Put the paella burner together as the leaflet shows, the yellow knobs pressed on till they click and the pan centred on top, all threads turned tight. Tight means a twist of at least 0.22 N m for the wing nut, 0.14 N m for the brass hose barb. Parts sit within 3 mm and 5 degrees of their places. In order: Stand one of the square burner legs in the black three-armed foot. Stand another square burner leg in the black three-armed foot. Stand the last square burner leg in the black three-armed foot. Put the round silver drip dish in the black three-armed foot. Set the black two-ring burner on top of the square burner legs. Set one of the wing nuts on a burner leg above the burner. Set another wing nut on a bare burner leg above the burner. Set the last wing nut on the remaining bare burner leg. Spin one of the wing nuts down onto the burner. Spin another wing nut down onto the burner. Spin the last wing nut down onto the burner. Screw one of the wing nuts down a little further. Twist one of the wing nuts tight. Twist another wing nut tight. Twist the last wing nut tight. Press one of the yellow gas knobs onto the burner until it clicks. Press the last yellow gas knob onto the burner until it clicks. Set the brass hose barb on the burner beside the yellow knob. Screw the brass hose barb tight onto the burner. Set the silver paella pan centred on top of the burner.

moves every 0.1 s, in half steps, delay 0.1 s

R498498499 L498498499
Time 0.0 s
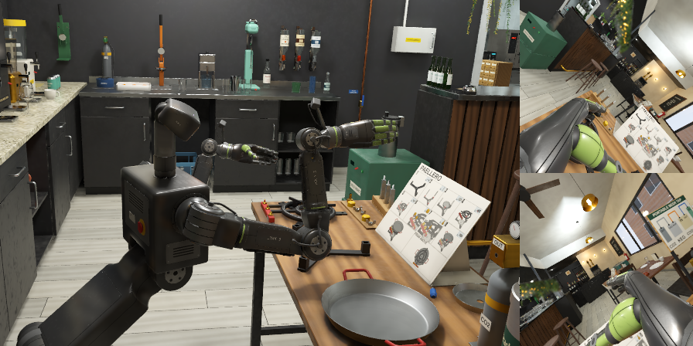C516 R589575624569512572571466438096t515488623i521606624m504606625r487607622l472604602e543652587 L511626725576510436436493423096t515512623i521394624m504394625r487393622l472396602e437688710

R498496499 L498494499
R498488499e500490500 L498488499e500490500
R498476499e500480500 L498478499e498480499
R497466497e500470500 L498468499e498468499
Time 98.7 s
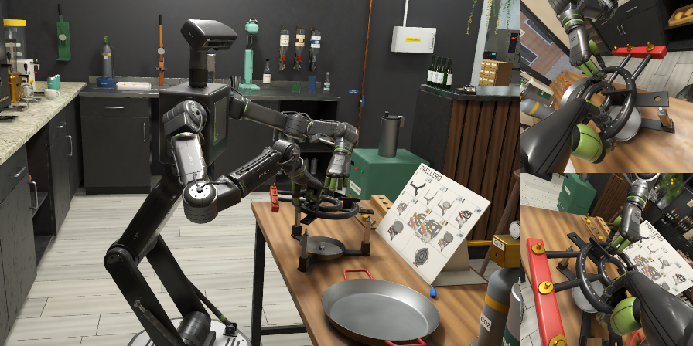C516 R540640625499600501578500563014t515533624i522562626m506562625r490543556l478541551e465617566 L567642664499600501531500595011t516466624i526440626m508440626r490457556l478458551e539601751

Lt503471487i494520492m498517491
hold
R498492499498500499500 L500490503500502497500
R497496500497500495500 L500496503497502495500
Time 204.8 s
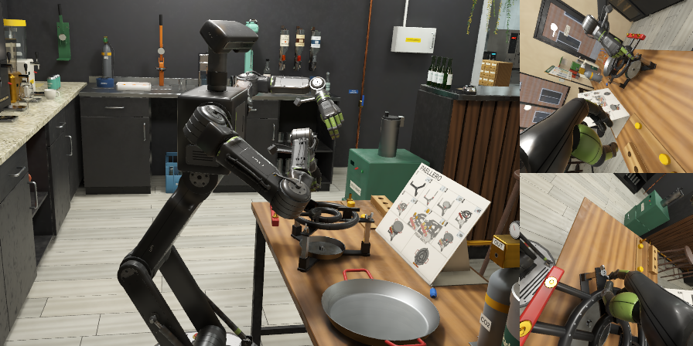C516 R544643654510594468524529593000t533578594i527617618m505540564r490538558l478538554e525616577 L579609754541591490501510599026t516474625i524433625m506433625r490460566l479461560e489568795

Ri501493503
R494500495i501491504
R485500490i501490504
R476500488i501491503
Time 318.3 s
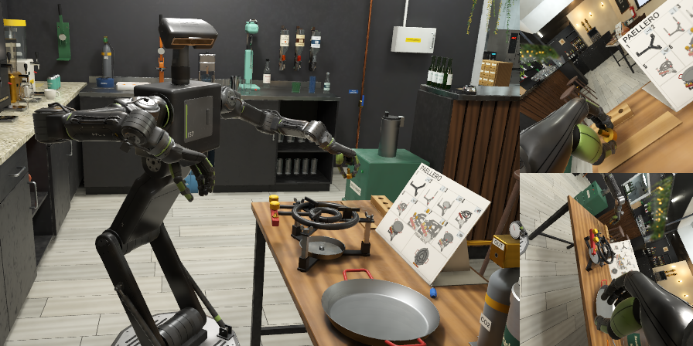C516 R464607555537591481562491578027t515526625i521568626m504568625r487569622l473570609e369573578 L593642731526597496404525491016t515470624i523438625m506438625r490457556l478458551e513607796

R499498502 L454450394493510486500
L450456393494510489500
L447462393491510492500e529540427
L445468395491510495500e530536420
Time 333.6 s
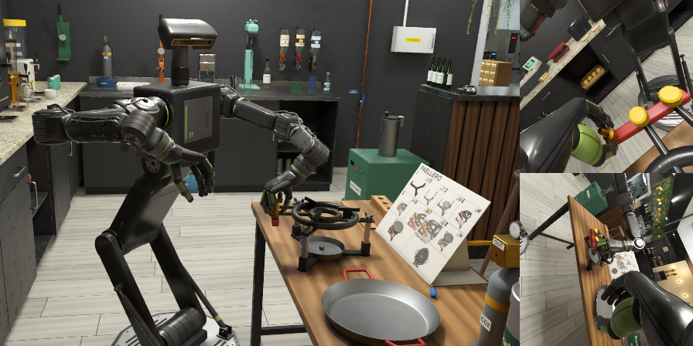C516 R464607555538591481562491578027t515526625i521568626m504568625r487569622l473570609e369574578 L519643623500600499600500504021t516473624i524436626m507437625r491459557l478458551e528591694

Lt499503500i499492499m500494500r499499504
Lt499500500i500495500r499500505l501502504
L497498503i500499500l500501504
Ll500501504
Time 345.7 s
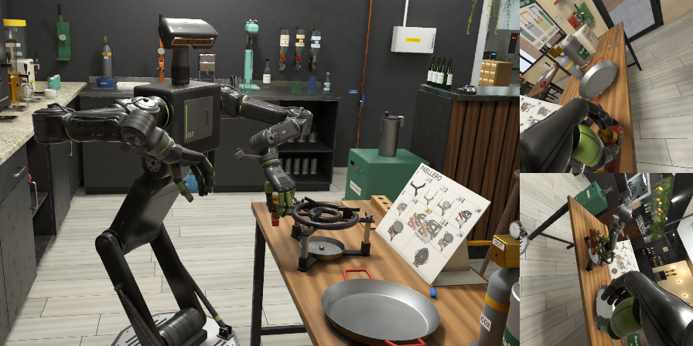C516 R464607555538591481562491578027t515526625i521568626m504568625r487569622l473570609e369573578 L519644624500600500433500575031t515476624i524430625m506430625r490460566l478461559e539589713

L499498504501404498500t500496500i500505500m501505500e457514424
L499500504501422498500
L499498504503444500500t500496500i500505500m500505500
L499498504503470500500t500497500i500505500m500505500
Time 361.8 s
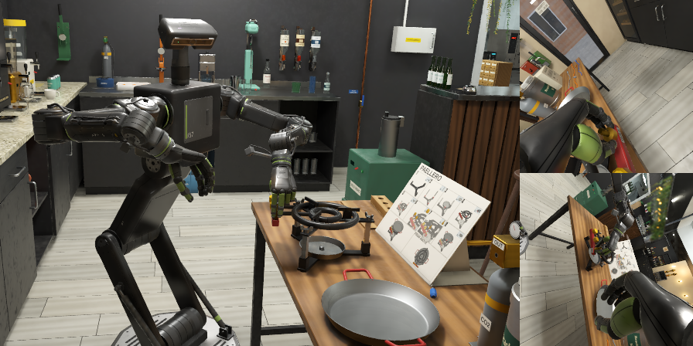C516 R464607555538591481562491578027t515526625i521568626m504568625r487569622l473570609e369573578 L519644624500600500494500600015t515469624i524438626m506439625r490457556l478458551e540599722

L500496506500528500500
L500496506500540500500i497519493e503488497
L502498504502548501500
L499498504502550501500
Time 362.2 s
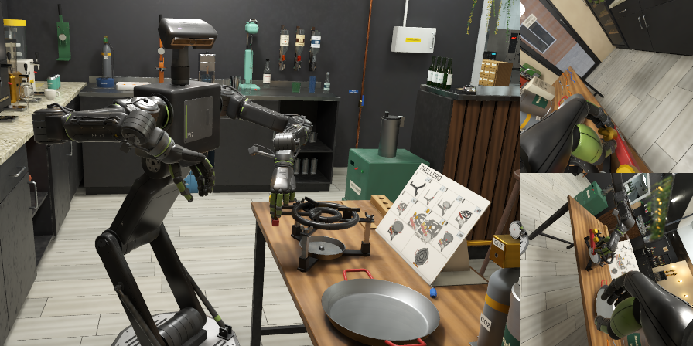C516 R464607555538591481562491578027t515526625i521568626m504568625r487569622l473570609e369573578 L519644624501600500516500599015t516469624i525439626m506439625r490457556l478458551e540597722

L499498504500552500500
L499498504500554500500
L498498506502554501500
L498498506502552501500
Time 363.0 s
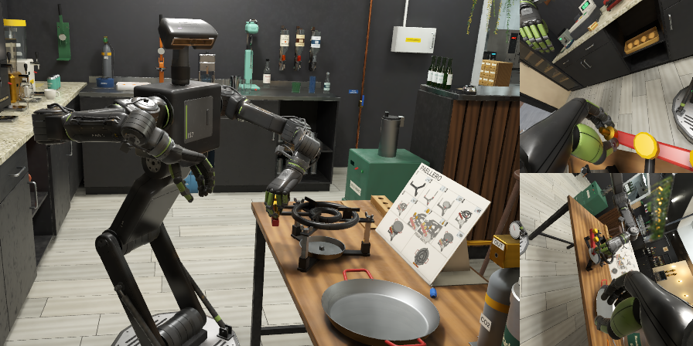C516 R464607555538591481562491578027t515526625i521568626m504568625r487569622l473570609e369573578 L519644623500600499579500562014t520468624i526438626m506441625r490457556l478458551e536599710

L495496509502536501500
L496496510500522500500
Lt491474490m501510495
hold
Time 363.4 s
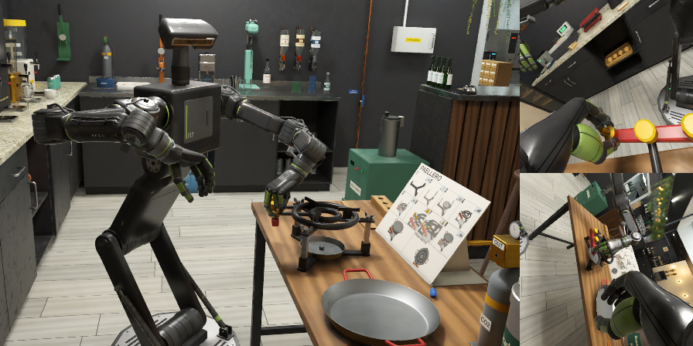C516 R464607554538591481562491578027t515526625i521568626m504568625r487569622l473570609e369573578 L519644623500600499589500545014t522468624i523436627m505442625r490457556l478458551e534598706

L495496509503502500500t489475489i497522491
Le499490492
hold
hold
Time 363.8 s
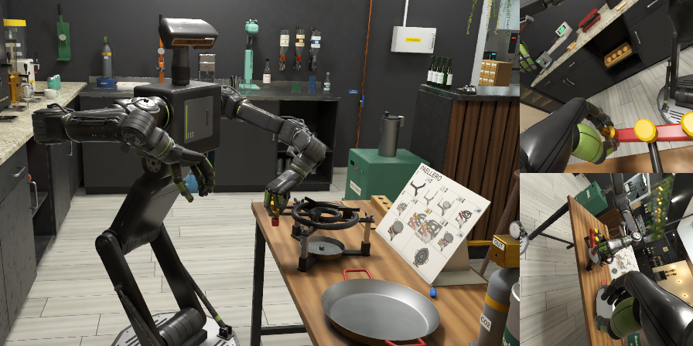C516 R464607555538591481562491578027t515526625i521568626m504568625r487569622l473570609e369573578 L519644623501600499589500545014t518468624i523437626m505442625r490457556l478458551e534598706

Lt500477491
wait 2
Lt501480493i497519493m500507496
Lt500491498i499508498m500503499
Lt500501500i500499500m500499500
Lt500503500i500497500m500497500
L496498510t500504500i499496500m500495500
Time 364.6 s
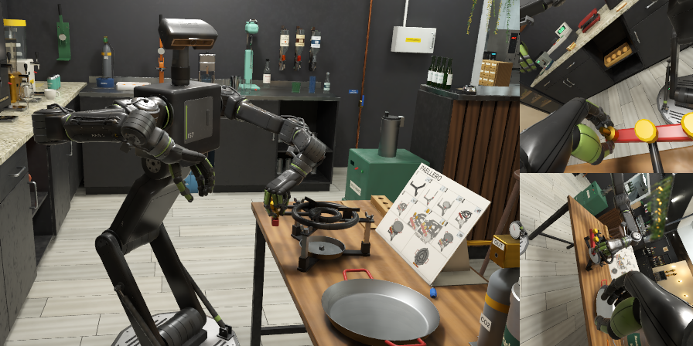C516 R464607555538591481562491578027t515526625i521568626m504568625r487569622l473570609e369573578 L519644623501600500589500545017t511469624i524435626m505440625r490457556l478458551e534597706

Lt502509500i500493499m501490499r500502504l500501503
Lt503508500i500495499m501490499
Lt503504500i500498499m501491499r500502507l501502506
Lt502500501m500498501r500500504
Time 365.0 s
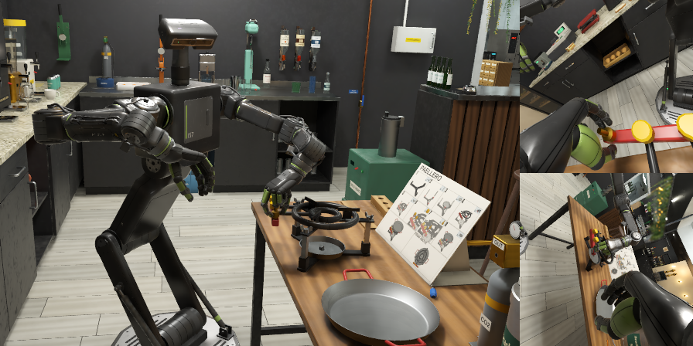C516 R464607555538591481562491578027t515526625i521568626m504568625r487569622l473570609e369573578 L519644624500600500590500544032t513477624i524429625m506430624r490459559l478460554e534597706

Li500501500m500501501r500500504l500500503
Ll500500502
Lm500502500r500500502
Lm500501500r500500502
L500496503t501502500i500499500m500499500l501500501
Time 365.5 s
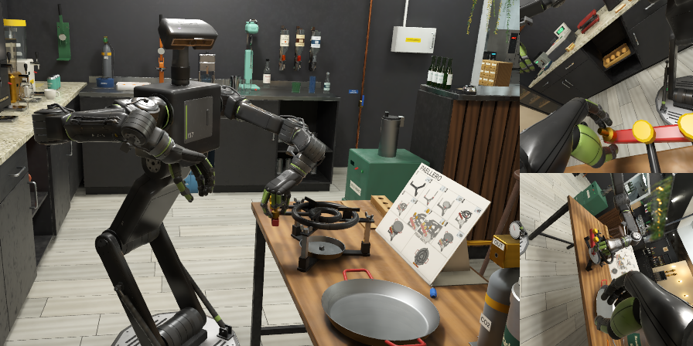C516 R464607555538591481562491578027t515526625i521568626m504568625r487569622l473570609e369573578 L519644624500600500590500544031t514476625i523430625m506430625r490459565l478461558e534597706

L500482503r500501501
L499462502t500501500
L497442503
L499432504
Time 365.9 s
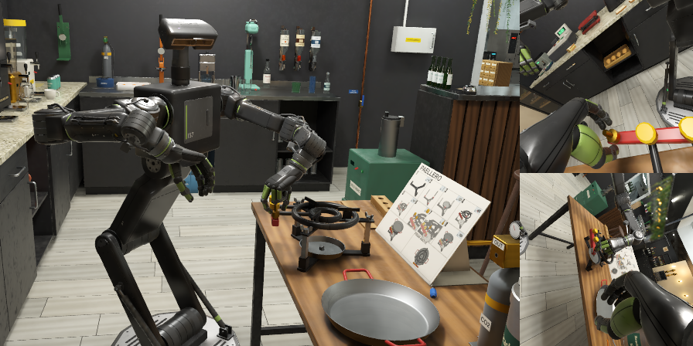C516 R464607555538591481562491578027t515526625i521568626m504568625r487569622l473570609e369573578 L519639624500600500590500544034t515478625i523429625m506429625r490460566l479461559e535596706

L500438503
L500448503
L497468503
L497486503
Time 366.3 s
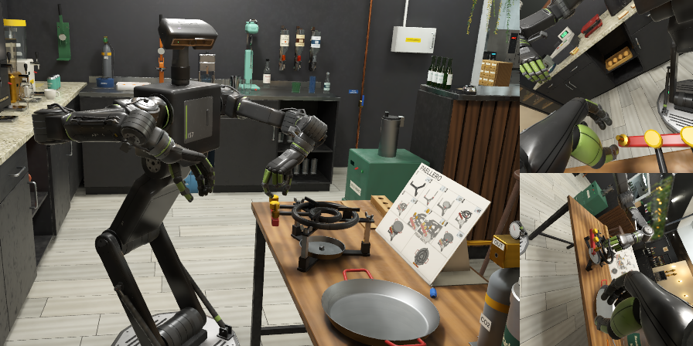C516 R464607555538591481562491578027t515526625i521568626m504568625r487569622l473570609e369573578 L519627624500600500590500544034t515478625i523429625m506429625r490460566l479461559e536589705

hold
L500498503
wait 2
B501499501
B502495504
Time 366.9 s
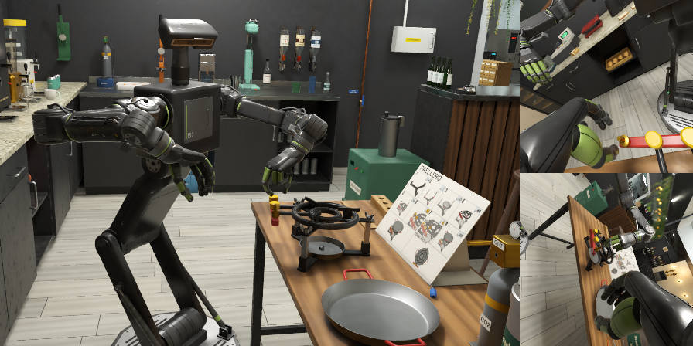C516 R464607555538591481562491578027t515526625i521568626m504568625r487569622l473570609e369573578 L519627624500600500590500544034t515478625i523429625m506429625r490460566l479461559e536589705

B505489509
B509483516
B512476522
B515470527
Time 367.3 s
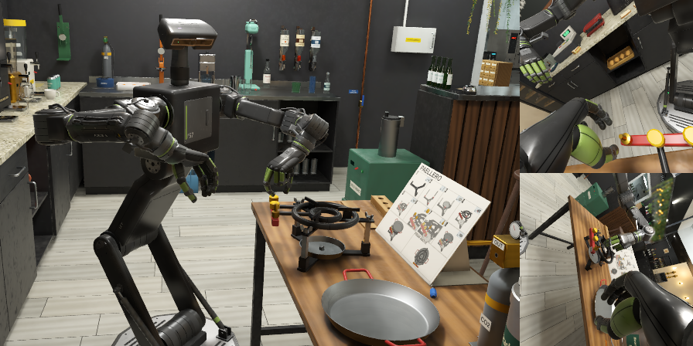C516 R469607551538591482559491580027t515526625i521568626m504568625r487569622l473570609e374574567 L521626622500600500588500547034t515478625i523429625m506429625r490460566l479461559e535589702

B518464531
B521460536
B523455540
B525451544
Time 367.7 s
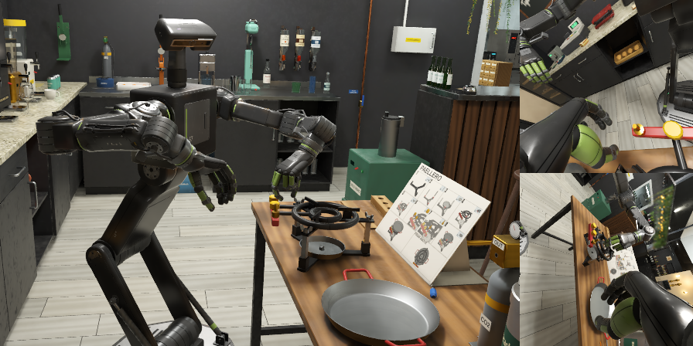C516 R483607537540591486551491586027t515526625i521568626m504568625r487569622l473570609e388574543 L527627613500600500583499556034t515478625i523429625m506429625r490460566l479461559e533589694

B527448546
B528446549
B530445550
B531443552
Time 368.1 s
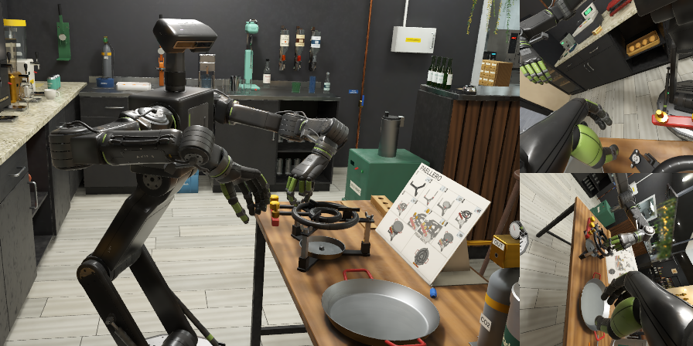C516 R501607522541591491540491591027t515526625i521568626m504568625r487569622l473570609e403574521 L536627603500600500576499565034t515478625i523429625m506429625r490460566l479461559e533589686

B531442552
B530443552
B530443551
B529445550
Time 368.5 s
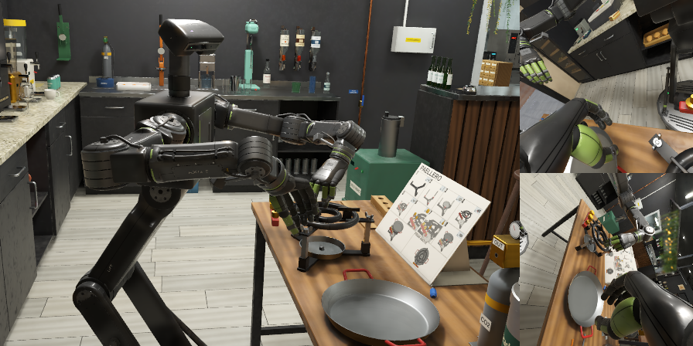C516 R531607506542591498524491597027t515526625i521568626m504568625r487569622l473570609e438573484 L552627592500600501563500577034t515478625i523429625m506429625r490460566l479461559e534589671

B528448548
B526451544
B523454541
B521459537
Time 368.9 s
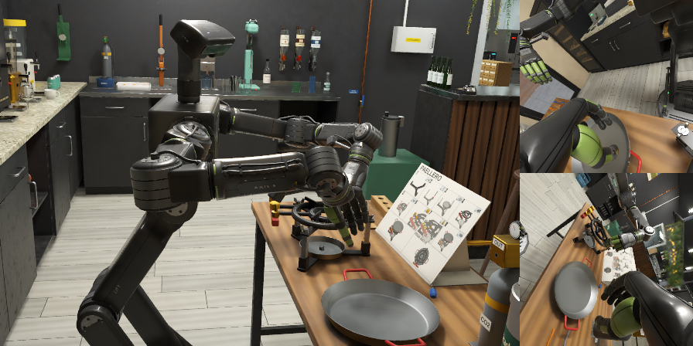C516 R554607498542591503512491599027t515526625i521568626m504568625r487569622l473570609e460573468 L564627586500600501553499585034t515478625i523429625m506429625r490460566l479461559e535589664

B519464533
B516469527
B512475522
B509481517
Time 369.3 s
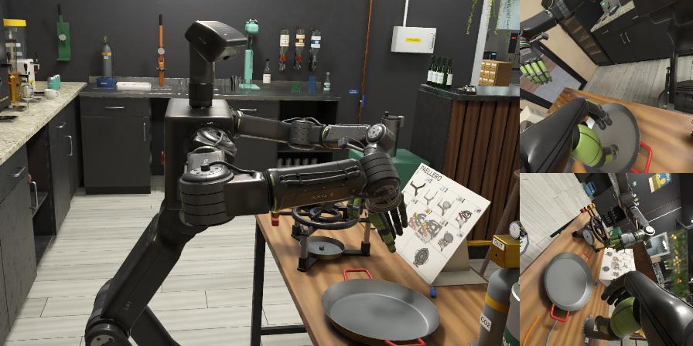C516 R573607493541591508502491600027t515526625i521568626m504568625r487569622l473570609e482573454 L574627582500600501544500590034t515478625i523429625m506429625r490460566l479461559e538589657

B506487512
B503494506
hold
hold
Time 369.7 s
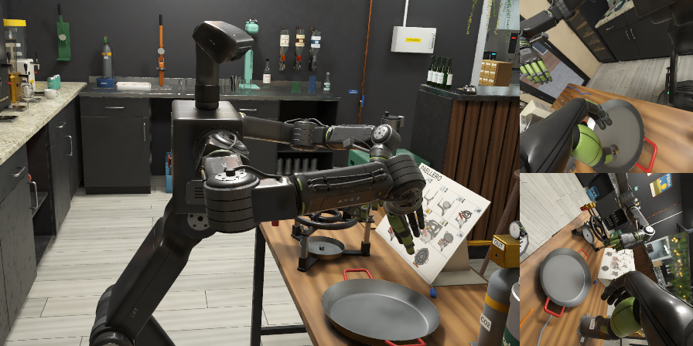C516 R580607492541591509498491600027t515526625i521568626m504568625r487569622l473570609e491573449 L577627580500600501541500591034t515478625i523429625m506429625r490460566l479461559e539589654

hold
Rt500494501i500507502m500504501r500497499
Rt500482501i501520502m500515502r501484490l502492498
Rt500470500i502531500m501527502r502474473l505476486
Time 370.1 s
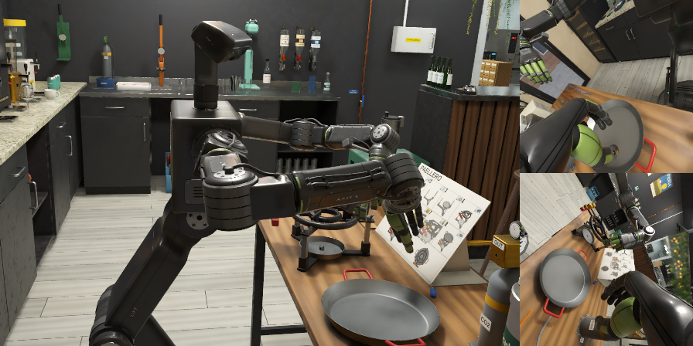C516 R579607493541591509498491600034t515523625i521573627m504570626r487567621l473570609e491573450 L577627581500600500541500591034t515478625i523429625m506429625r490460566l479461559e539589654

Rt500469498i502528497m502528501r502476455l506470467
Ri502517496m502523498r502489458l504480456
Rr501498478l501493470
Rt500497499l500501485
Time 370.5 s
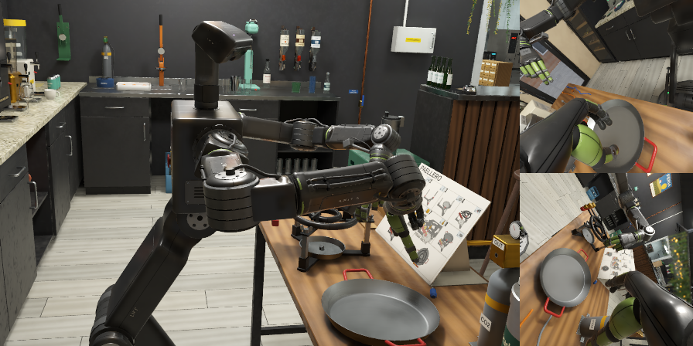C516 R579607493541591509498491600096t515490624i523603625m506603626r490540572l479538568e491573450 L577627581500600500541500591034t515478625i523429625m506429625r490460566l479461559e539589654

Rr500500498l500501496
R499504502t500512501i500494500m500492500r500501496l500501497 L497504503500496500500t500495500i500505500m500505500
R503520505499498502500t500516501i500491500m500488500 L496524510500488500500
R508542509497496503500t500514501i500491500m500488500 L497552519500476500500t500497500i500501500m500501500
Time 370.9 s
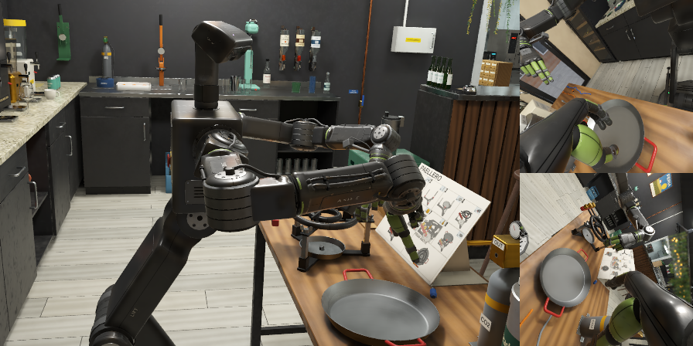C516 R580608493541591509498491600089t515495624i524598626m506601625r490540567l479539560e492574450 L577628581500600501539499592029t515475625i523432625m506431625r490460566l479461559e538591656

R515568513493494505500t500512500i500491499m500488500 L498584530500460500500t501491498i500504499m500504499r500500499l500500499
R521588515493492505500t500513500i500490500m500488500 L498604536500448500500t500498500i500501500m500502500r499500500l500500501
R524600515492492506500t500513500i500490500m500488500 L499612538498444499500t500494498i500504499m500504499r500500499l500500499e460556558
R524604515492492506500t500511500i500489500m500488500 L498604533498450499500t499503501i500499501m500499501r500500501l500500501e461546548
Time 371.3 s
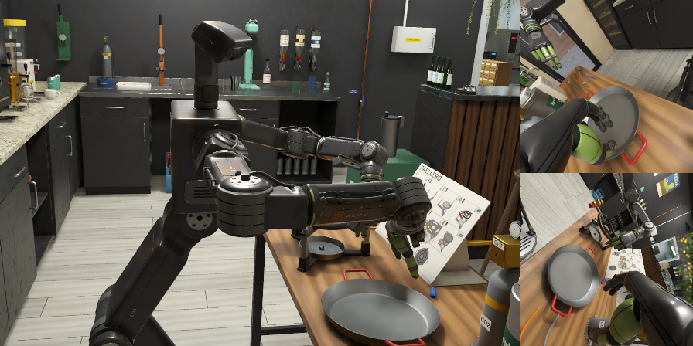C516 R584625495537593507493495600058t515512625i524585626m506585625r490541566l479539560e500578451 L577647587500600501509499600019t515469624i523435625m506435625r490460566l479461559e531602667

R524608515491492508500t500509500i500489500m500488500 L496578526498462499500m500499500
R522606514491490511500t500509500i500488500m500488500 L497548516498476499500t500504501
R524598512494490513500t500500499i500498500m500499500 L498522509500488500500
R521586513497494516500t501510497i500494498m500495498r500500498l500500499
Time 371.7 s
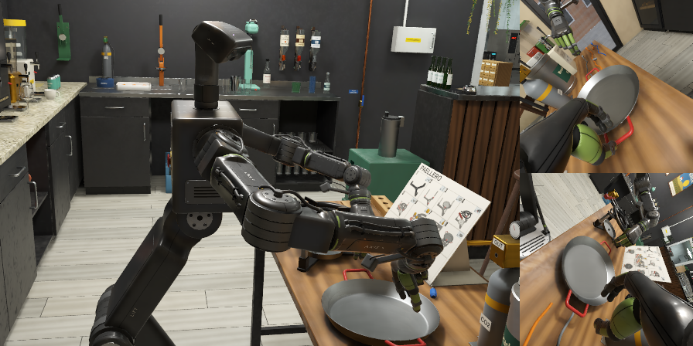C516 R589645497531595504488500599034t515523625i524573626m506572626r490541566l479539560e509585454 L577661591500600500485500599022t515471624i524434626m506434625r490460566l479461560e526608672

R516564512498496514500t500503500i500495500m500496500r500499500l501500500
R509542508498496509500t500502501
R502516504497498503500t500498501i500500501m500500501r500500501l500500501
Rt501512497i499494498m500494498r500501499l500500499
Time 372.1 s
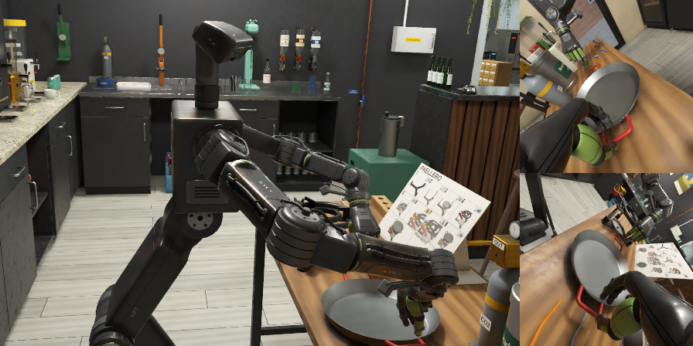C516 R593661499521598504483500599025t515527624i524567626m506567625r490540566l479539560e520593461 L577662592500600500483500599023t515472624i524434626m506434625r490460566l479461560e526608672

Rt500501500i500499500m500499500r500501500l500499500
hold
R499498502l500500501
hold
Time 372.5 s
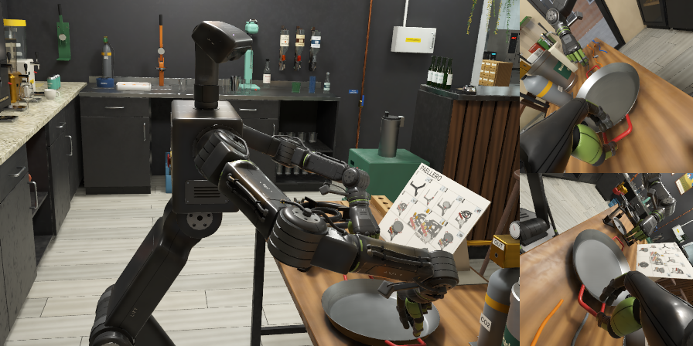C516 R592661499521598504483500599020t515530624i523565625m506565625r490541566l479539560e520593461 L577662592500600500484500599023t515472624i524434626m506434625r490460566l479461560e526608672

R500498503 L500500500
R502496504
R500496503
hold
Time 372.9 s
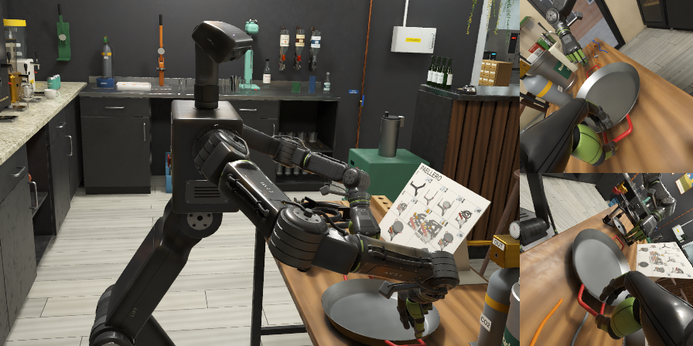C516 R593661500521598504483500599023t515528624i524566626m506566625r490541566l479539560e520594461 L577662592500600500484500599023t515472624i524434626m506434625r490460566l479461560e526608672

hold
R497518497 L496518502
R498538496e512514510 L494540500
R500552497e517518514 L494554500500498500500
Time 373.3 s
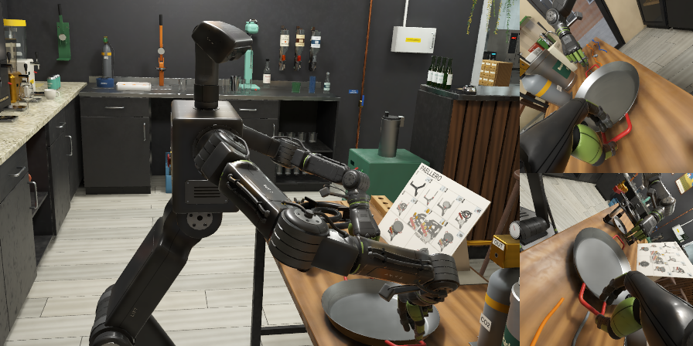C516 R593664499521598504483500599023t515528624i524566626m506566625r490541566l479539560e520594461 L577665592500600500484500599023t515472624i524434626m506434625r490460566l479461560e526609672

R503550500 L499554502
R502544504 L499548502
R502532501 L497532500
R499516502 L496516502
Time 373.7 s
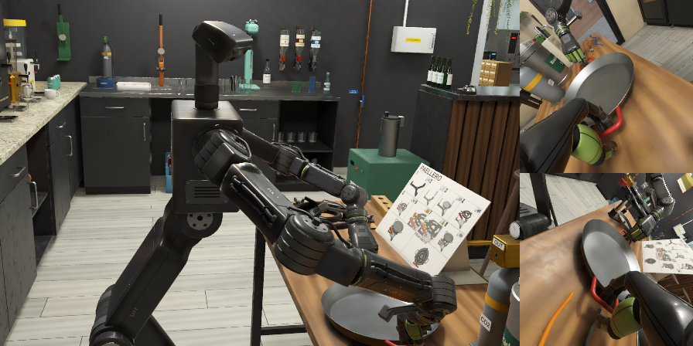C516 R594675499521598504483500599023t515528624i524566626m506566625r490541566l479539560e523599465 L577677591500600500483500599022t515472624i524434626m506436625r490460566l479461560e524615669

hold
L497500500
Rt500505500i500494500m500495500 Lt500494500i500507499m500503501
hold
